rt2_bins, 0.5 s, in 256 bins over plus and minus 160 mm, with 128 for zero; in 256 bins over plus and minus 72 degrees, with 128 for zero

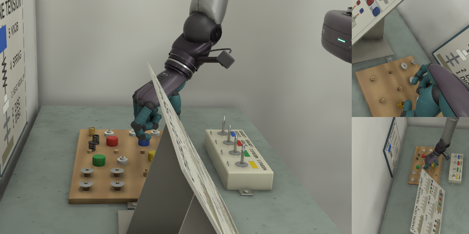R 500 110 69, -1 0 -100, 80 60 -1, 21, tips 16 21 106, 17 72 108, 6 43 75, -10 40 66, -21 39 60. Base. Camera 511 1062 423, -4 -95 -30, -100 3 5

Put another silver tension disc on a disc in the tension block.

0 175 181 105 129 127 132 199 128 128 128 128 128 128 128 128 128 128 128 128 128 128 128 128 128 128
